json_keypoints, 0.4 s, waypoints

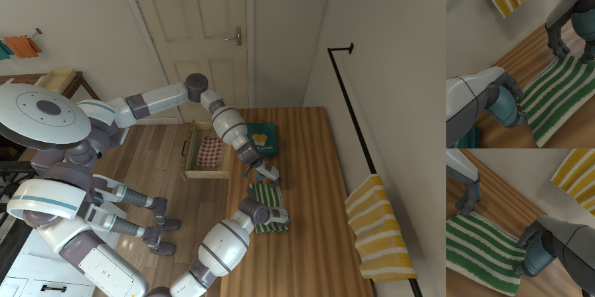R 846 -84 842, -9 -1 -100, 99 12 -9, 40, tips 21 27 153, 30 88 155, 6 88 154. L 823 113 842, -9 1 -100, -99 12 9, 40, tips 21 -28 153, 30 -88 154, 5 -88 154. Base. Camera 758 -407 1886, -14 57 -81, 99 8 -12
{"right": {"points": [856.6, -83.5, 961.6, 816.5, -87.9, 844.6, 876.1, -80.8, 839.5], "thumb": [20.9, 27.3, 153.1], "index": [29.6, 87.9, 154.5], "middle": [6.0, 87.9, 154.3]}, "left": {"points": [833.1, 111.6, 961.3, 793.3, 116.5, 844.3, 852.4, 109.3, 839.1], "thumb": [21.1, -28.0, 153.0], "index": [30.2, -88.1, 154.2], "middle": [5.4, -88.3, 154.4]}, "base": [0.0, 0.0, 0.000]}

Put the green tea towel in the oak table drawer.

{"right": {"points": [778.5, -88.3, 964.1, 732.3, -93.1, 849.4, 791.6, -86.1, 841.1], "thumb": [21.1, 27.3, 153.1], "index": [29.6, 87.7, 154.5]}, "left": {"points": [759.0, 113.6, 964.6, 713.8, 119.2, 849.6, 772.9, 112.0, 841.6], "thumb": [21.0, -28.1, 153.0], "middle": [5.4, -88.2, 154.4]}}
